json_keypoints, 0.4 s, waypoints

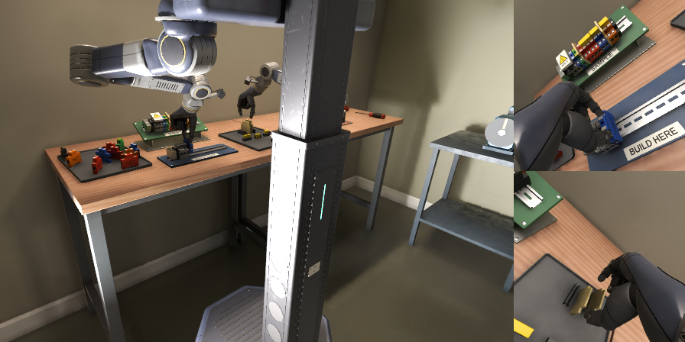R 540 -324 918, 3 1 -100, 99 12 3, 32, tips 15 14 124, 15 80 125, 6 44 74, -10 40 66, -21 39 60. L 416 48 900, 4 1 -100, -100 0 -4, 13, tips 15 -27 125, 15 -65 125, 6 -44 68, -10 -41 61, -21 -40 55. Base. Camera -579 570 1235, 70 -60 -39, -65 -76 3
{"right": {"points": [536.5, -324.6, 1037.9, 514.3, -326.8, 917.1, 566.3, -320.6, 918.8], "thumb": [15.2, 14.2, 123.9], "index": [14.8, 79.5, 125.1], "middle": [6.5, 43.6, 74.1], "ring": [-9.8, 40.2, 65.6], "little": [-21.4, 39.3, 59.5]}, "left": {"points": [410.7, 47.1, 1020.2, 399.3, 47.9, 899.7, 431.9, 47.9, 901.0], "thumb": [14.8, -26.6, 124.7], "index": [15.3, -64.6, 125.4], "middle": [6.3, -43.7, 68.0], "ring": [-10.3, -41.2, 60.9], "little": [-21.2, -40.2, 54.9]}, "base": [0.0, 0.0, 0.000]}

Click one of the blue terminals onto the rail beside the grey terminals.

{"right": {"points": [537.2, -326.6, 1031.8, 516.1, -327.9, 910.9, 567.6, -322.1, 913.0], "thumb": [15.3, 14.3, 123.9], "middle": [6.5, 43.6, 74.2], "ring": [-9.8, 39.3, 64.9], "little": [-21.3, 39.5, 59.5]}, "left": {"points": [410.6, 47.3, 1012.2, 405.6, 47.9, 891.9, 425.6, 47.9, 892.7], "thumb": [14.8, -34.1, 123.1], "index": [15.7, -58.2, 123.9], "middle": [6.3, -43.7, 69.1], "ring": [-10.4, -41.2, 61.0], "little": [-20.7, -40.3, 55.2]}, "base": [0.6, -0.2, 0.000]}
